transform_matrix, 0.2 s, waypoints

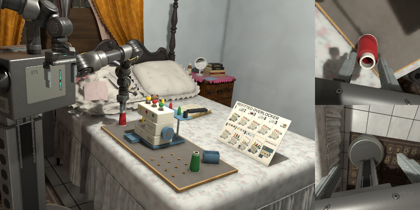R 371 -110 1223, 0 0 -100, 0 -100 0, 110. L 2 721 808, 0 0 -100, 32 -95 0, 42. Base. Camera 1323 -886 1529, -51 80 -30, 83 56 7
right matrix: 1.000 0.000 0.000 0.371 0.000 -1.000 0.000 -0.110 0.000 0.000 -1.000 1.223; gripper: 0.110
left matrix: 0.949 0.316 -0.002 0.002 0.316 -0.949 -0.002 0.721 -0.002 0.002 -1.000 0.808; gripper: 0.042
base: 0.000 0.000 0.000

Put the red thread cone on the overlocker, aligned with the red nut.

right matrix: 1.000 0.000 -0.001 0.371 0.000 -1.000 0.000 -0.110 -0.001 0.000 -1.000 1.222
left matrix: 0.952 0.306 0.003 0.002 0.306 -0.952 -0.004 0.722 0.001 0.005 -1.000 0.808; gripper: 0.000
base: 0.000 0.000 0.001
